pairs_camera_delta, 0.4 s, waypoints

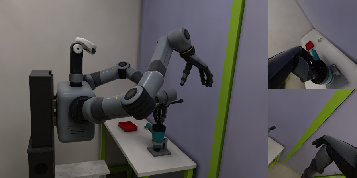R 269 -27 1073, -6 97 22, 95 -1 31, 96, tips 17 -13 122, 29 106 123, 6 107 125, -18 107 121. L 160 197 1485, -5 97 23, 40 23 -89, 25, tips 16 -26 124, 25 -67 125, 6 -68 125, -14 -43 56. Base. Camera 717, 6 -97 -22

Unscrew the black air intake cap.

R: position x=-1 y=+0 z=+0 thumb thumb_x=+0 thumb_y=+0 thumb_z=+0 | L: position x=+0 y=-2 z=-2 rotation rx=-0.2 ry=+0.9 rz=+0.6 grip=+5 thumb thumb_x=+0 thumb_y=+2 thumb_z=+0 index index_x=+0 index_y=-3 index_z=+0 middle middle_x=+0 middle_y=-3 middle_z=+0 ring ring_x=+0 ring_y=+0 ring_z=+0 | base forward=+0 left=+0 turn_left=+0.0
